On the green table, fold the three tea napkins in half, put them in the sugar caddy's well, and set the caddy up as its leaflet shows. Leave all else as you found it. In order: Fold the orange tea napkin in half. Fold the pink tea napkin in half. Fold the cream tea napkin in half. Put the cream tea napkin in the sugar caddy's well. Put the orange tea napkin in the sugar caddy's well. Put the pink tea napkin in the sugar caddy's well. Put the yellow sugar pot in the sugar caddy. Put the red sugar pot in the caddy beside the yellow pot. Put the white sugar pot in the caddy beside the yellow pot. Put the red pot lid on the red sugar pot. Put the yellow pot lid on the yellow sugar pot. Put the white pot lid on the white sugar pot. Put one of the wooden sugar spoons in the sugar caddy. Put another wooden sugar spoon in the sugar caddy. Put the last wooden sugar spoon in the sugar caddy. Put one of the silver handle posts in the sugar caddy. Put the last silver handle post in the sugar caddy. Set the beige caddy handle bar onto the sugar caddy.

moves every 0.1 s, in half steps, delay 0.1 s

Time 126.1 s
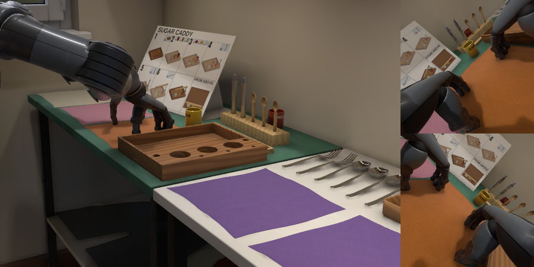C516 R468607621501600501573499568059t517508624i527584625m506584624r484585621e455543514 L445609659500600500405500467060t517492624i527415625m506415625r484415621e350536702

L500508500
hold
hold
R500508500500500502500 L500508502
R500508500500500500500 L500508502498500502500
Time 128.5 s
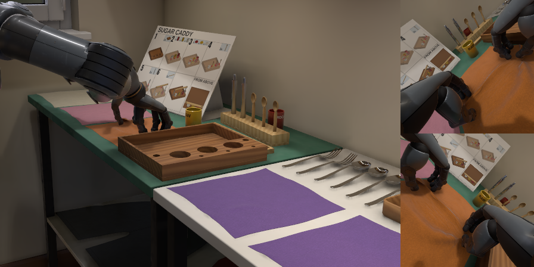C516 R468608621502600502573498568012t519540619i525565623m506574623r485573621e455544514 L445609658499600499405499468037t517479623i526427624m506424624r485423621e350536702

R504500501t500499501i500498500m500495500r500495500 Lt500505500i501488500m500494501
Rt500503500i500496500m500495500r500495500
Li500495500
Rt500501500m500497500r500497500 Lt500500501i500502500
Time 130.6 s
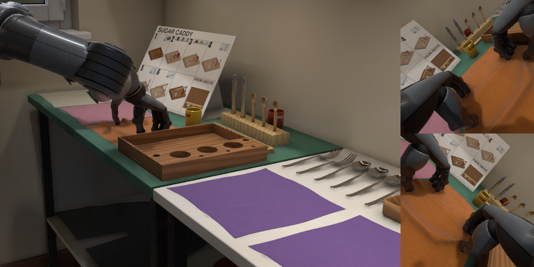C516 R468607621502600502573497568023t517528623i525567624m506568624r486568621e455543514 L446609658500600499405500468050t517487623i527420625m506420624r484420621e351536702

R500506500 Lm500495502
Ri500501500
Rt500501500i500499500m500499500r500495500 Li500502500
Rt501507499i500496499m500497499 Li500501500
Rt501509498i500494499 Li500499500
Rt502515496i499492498m500495499r500498500 Lt500496500i500504500m500503500r500505500
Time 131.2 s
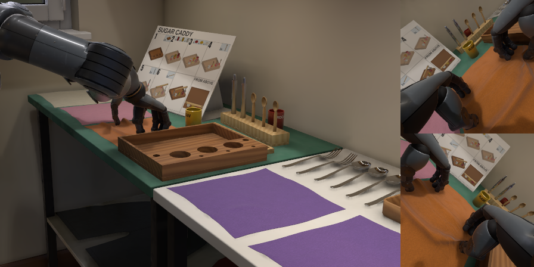C516 R468607621501600502573498568021t517528623i525566624m506567624r486565621e455543514 L446609658500600500405500468050t517486623i526421625m506420625r484420621e351536702

Rt503527490i499486496m500492498r500498500 Lt500495500i500505500m500505500
Rt504530486i499484494m500490497r500498500 Lt500495500m500505500r500505500
R502504500t503521489i499487495m500491497r500497500 L498508500i500505500m500505500r500505500
R500504500t503516492i499486495m500493498r500496500 Lt500495500i500505500m500505500r500505500
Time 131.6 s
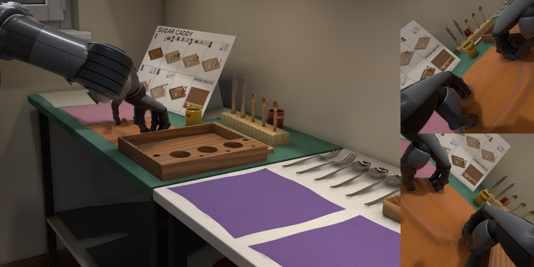C516 R468608621501600502573498568000t518548617i524557622m506559622r486562621e455544514 L446609659500600500405500468045t517485624i526425625m506422625r485424621e351536702

Rt504516493i499485495m500495499r500496500 Lt500496500i500505500m500501500r500505500
Rt504516492i499485494m500495499r500496500 Lt500496500i500505500r500505500
R502502500t500487507i500504502m500502503r500496500 L502500500500500500500t500495500i500505500r500505500
Rt500490506i500501502m500500503r500495500 Lt500495500i500505500m500501500r500505500
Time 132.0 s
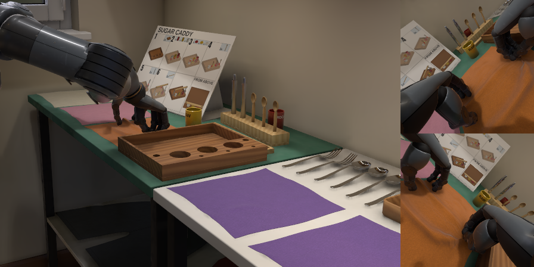C516 R468608621502600502573497568000t517550617i524556623m506555622r487557621e455544514 L446609658500600500405500468039t517481624i526431625m506422625r485431621e351536702

Rt500493505m500499502r500494500 Lt500495500i500505500r500505500
Rt500499502i500500501m500498501r501494500 L500502500t500495500i500505500r500505500
R500504500t500501502i500498501m500496501r500495500 Lt500494500i499505500r500505500
Rt500502501i500497501 Lt500494500i499505500r500505500
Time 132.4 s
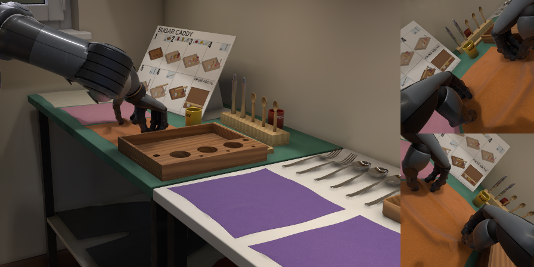C516 R468607621502600502573497568000t517543623i524556624m506554624r487552621e455544514 L446609658500600500405500468031t517477624i525436625m506423625r486436621e351536702

Rt500503500i500495500m500495500 Lt500494500i499506500r500505500
Ri499493499m500499499 L502502502t500493500i499506500r500505500
Rt500504499i499493498m500498499 Lt500492500i499506500r500506500
Rt502519493i499488495m500494497 Lt500492499i499507499r501506500
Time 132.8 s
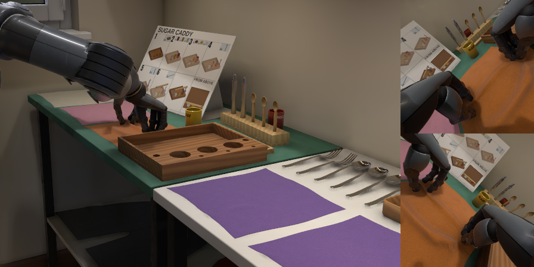C516 R468607622502600502573497568000t517543624i524554626m506551625r487548621e455543514 L446609658500600500405500468022t516472624i524443625m506423625r487443621e351536702

Rt505532485i498481491m500490495 Lt500492499i499507499r501506500
Rt507539477i498477488m500488493 Lt500493500i499506499r501506500
Lt500495500
Lt501494500
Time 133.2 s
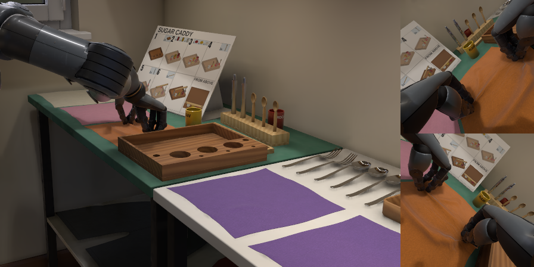C516 R468607622502600502573497568000t516547623i524552625m506550625r487548621e455544514 L446609659500600500405500468012t516464624i524449625m506423625r487450621e351536702

Lm500501500r500498500
Lt502483494i499510496m500505499r499492500
Lt504469486i499518492m500510498
Lt507459476i498525487m500513496r500495500
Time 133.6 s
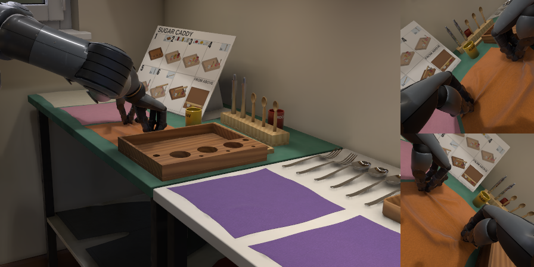C516 R468607622502600502573497568000t515548623i524553625m506551625r487548621e455544514 L446609659500600500405500468008t516461625i524450625m506424625r487450621e351536702

Lt508465479i498522488m500509497
Lt509472483
Rt507535479 Lt509478487r500501500
Li499514491
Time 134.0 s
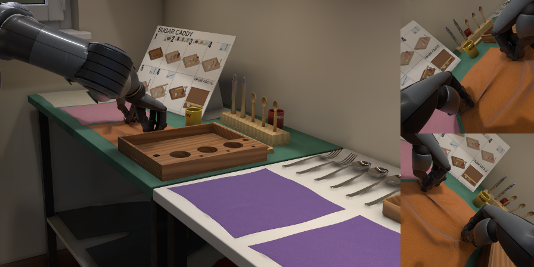C516 R468607622502600502573497568000t515548623i524552625m506551625r487548621e455544514 L446609659500600500405500468000t512443617i523460621m506433622r487445621e351536702

Lt505513507i501493503m500499503r500504500
Lt505511507m500501503r501506500
hold
Lm500505500r500504499
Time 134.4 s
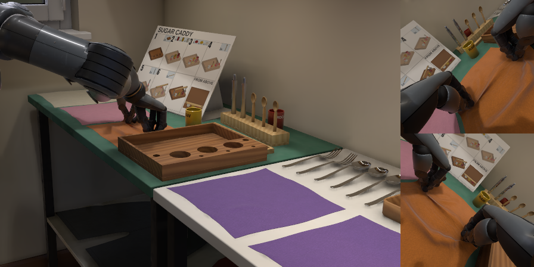C516 R468607622502600502573497568000t515548623i524552625m506551625r487548621e455544514 L446609659500600500405500468000t512449621i523456623m506433625r487450621e351536702

Lm500506500
Lm500506500r500501500
Lm500506500
Li500496501m500507499
Lm500507499
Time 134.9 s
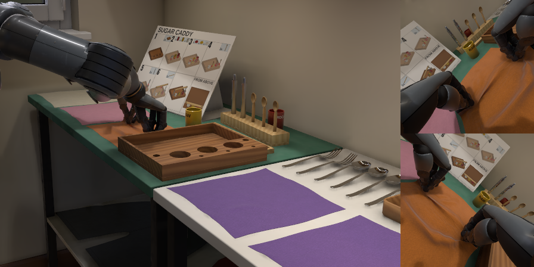C516 R468607622502600502573497568000t515548623i524552625m506551625r487548621e455544514 L446609659500600500405500468000t512450622i523455623m506438626r487452621e351536702

Li500495502m500508499
hold
R502502498 L498500500t505503501m500509498
R502496498 L498496500m500510498
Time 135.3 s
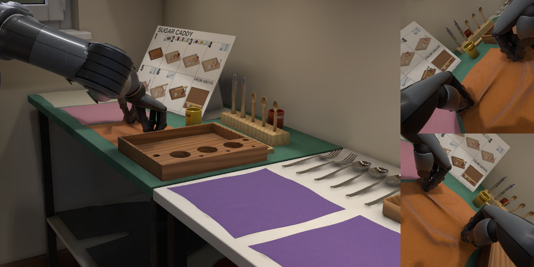C516 R468607622502600502573497568000t515548623i524552625m506551625r487548621e455544514 L446609659501600500405500468000t512451623i523454623m506440627r487453621e351536702

R502486500m500487493 L500484500m500510498
R500472500 L502472500m500510498
R500466500 L500466500t506491498i500503499m500508496
R500468500 L498466500t508477490i499511495m500512493
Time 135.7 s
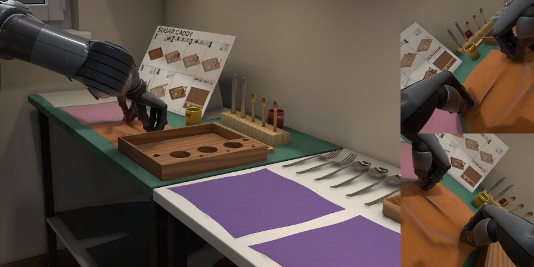C516 R468604621501600502573498568000t515548623i524553625m506551625r487548621e455542513 L446606659500600500405500468000t512453623i523455623m506444628r487453621e350534702

R500472500t502496501i500499499m500500499r500502500 L500472500t510464480i499518490m500517490
R500480500t502494501r500504500 L500482500t505506501i501493502m500506497r500496500
L500490500
R500498500t502512495i499490496m500496498r500502500
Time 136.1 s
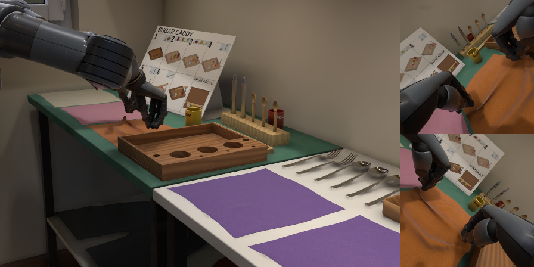C516 R468598621501600502573497568000t516544624i524554625m506551624r487550621e455539513 L446600659500600500405500468000t512450622i523457622m506442627r487452621e349531702

Rt503521490i499485494m500494497 Lt505497498i500496501m500507496
Rt502516493i499489496m500495498 Lt504492497i500499501m500508497
Rt501507497i499494498m500498499 Lt504493497i500498501m500508497
Rt501499499i500498499m500500501 Lt503498499i500495502m500506497
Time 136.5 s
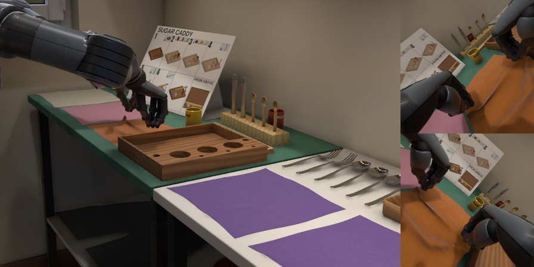C516 R468598621501600502573498568000t516546622i524553625m506551624r487552621e455539513 L446599659500600500405500468000t512452621i523457622m506444627r487449621e349531703

Lt502504501i501492503m500505498
Rt500501499 Lt502503500
Ri500499500 Lt502502500i501493503
Rm500501500 Lm500504498
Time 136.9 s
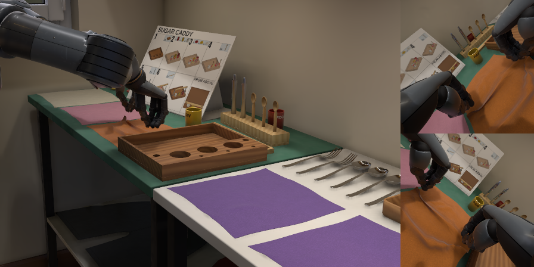C516 R468598621501600502573498568000t516543622i524553625m506551625r487552621e455539513 L446599659500600500405500468000t512454621i523456622m506444627r487449621e349531703

Lt501502500i501492503
Rt500500499i500499500m500502500r500501500 Lt501503501i501491504m500503499r500499500
Rt500498500i500501500m500502500 Lt500505501i501489504m500502499
Rt500491501i501508501m500509501r499507500 L498500500500498500500t499512502i501484505m500495500r499493500
R500500500500502500500t500490501i501509501r499506500 Lt499513501i501484503m500495499r499494500
Ri501507500m500507500r499507500 L498500498t502509501i501488502r499494500
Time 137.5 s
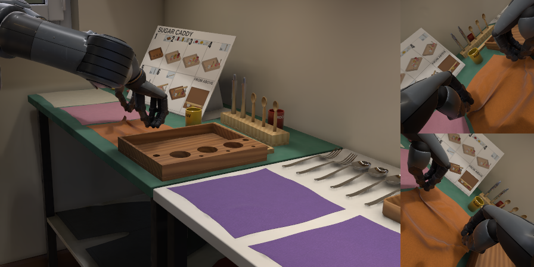C516 R468598621501600502573498568000t516540622i524555625m506554625r487554621e455539513 L446599659500600500406500467000t511459621i524447625m506444626r487447621e349531703

Rt500495500i500504499m500504499r500505500 Lt503506501i501494500m500496500r500495500
Rt500496500i500504499m500505499r499506500 L498502500t503504501i500496499m500496500r500495500
R500500502500502500500t501496500m500504500 L496502499500498500500t502504501i500497499m500496500r500495500
Rt501495500i500505500m500505500r499506500 Lt502504500i500497499m500496499r500495500
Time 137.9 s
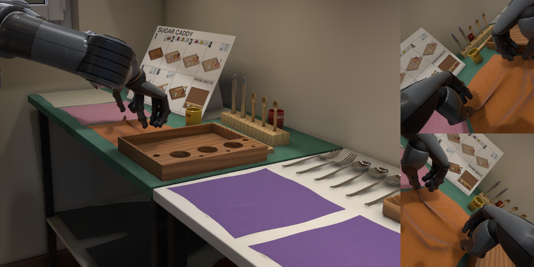C516 R468598621501600502574498567015t516531623i525563625m506562624r486562621e456539513 L446600658500600500406500467016t513469623i525437626m506437626r486439621e349531703

R502500500r500504500 Lt502504500i500496499m500496499r500495500
Rt500495501i500505500m500505500r499506500 L498500500t501504500i500496499m500496499r500495500
Rt500497501i500503500r500503500 L498500498t501504501i500496500m500496500r500496500
R500500500500502500500t500495500i500505500m500505500r500505500 L498500498500498500500t501505500i500495500m500495500r500495500
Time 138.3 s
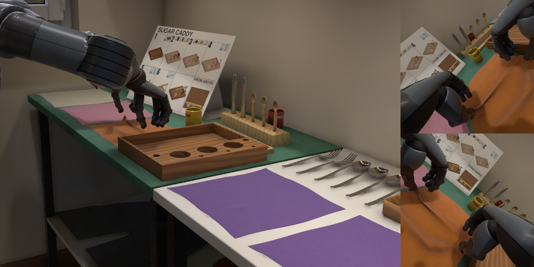C516 R469598622501600502574498567025t517526623i525568625m506567624r486568621e456539513 L445600658500600500406500466025t516473623i525432625m506432625r486433621e349532703

Rt500498500i500503500r500503500
Rt500496500i500504500m500504500r500504500 L498502500t501505500i500496500m500496500r500495500
Rm500503500r500503500 Li500497500m500497500
Rt500495500i500504500m500505500r500505500 L496500499500498500500t500505501i500495500m500495500r500495500
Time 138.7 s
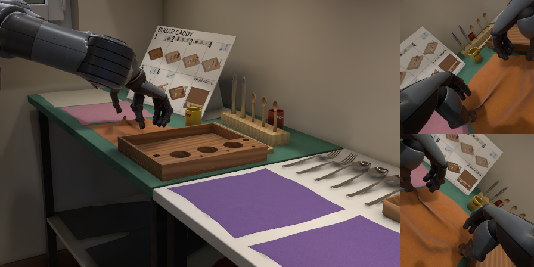C516 R469598622501600502575498566034t517522624i526573625m506573624r485573621e456540513 L445600658500600500406500465035t517478623i526427625m506427625r485427621e349532702

R500502500500502500500 Lt500503500
Rt500495500i500504500m500504500r500504500 L498500500t500505500i500496500m500496500r500496500
Rt500497500i500503500m500503500r500503500 Lt500502500i500497500m500497500r500497500
Rt500495500i500504500m500504500r500504500 L498502498t500505500i500496500m500496500r500496500
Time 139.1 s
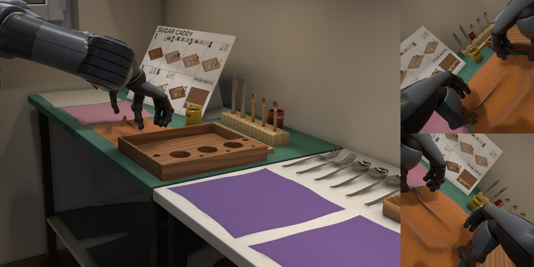C516 R469599622501600502576498566044t516517624i526577625m506578625r485578621e456540514 L445600658500600500407500464045t517483624i526422625m506422625r485422621e349532703

R500500502i500504500m500504500r500504500 L498500498500498500500m500496500r500496500
R500500502500502500500t500495500i500504500m500504500r500504500 L498500500t500505500i500496500m500496500r500496500
Rt500496500m500504500r500503500 L498500500t500504500m500496500r500497500
Rt500495500i500504500m500504500r500504500 Lt500505500i500496500m500496500r500496500
